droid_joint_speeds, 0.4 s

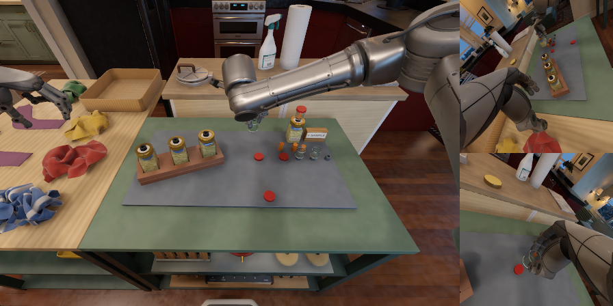R joints 99 40 -97 109 67 -91 130, 671 -79 204, 2 -2 -100, 78 -63 3, 24, tips 15 30 134, 25 70 135, 7 71 135, -11 46 60. L joints 38 96 -22 102 124 -73 -38, 545 481 305, 0 0 -100, -54 84 0, 67, tips 12 -9 134, 25 -93 136, 7 -93 135, -11 -43 71. Torso joints 680. Base. Head 0 46. Camera 136 3 600, 69 0 -72, 0 -100 0

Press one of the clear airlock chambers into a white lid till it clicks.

[0.14, -0.53, 0.11, -0.42, 0.16, -0.09, -0.03, 0.91, 0.000, 0.000, 0.000, 0.000, 0.000, 0.000, 0.000, 0.000, 0.000, 0.000, 0.000, 0.000, 0.01, 0.00, 0.00, 0.00, 0.00, 0.00, 0.01, 0.35, 0.000, 0.000, 0.000, 0.000, 0.000, 0.000, 0.000, 0.000, 0.000, 0.000, 0.000, 0.000, -0.002, 0.000, 0.000, 0.000, 0.00, 0.00]
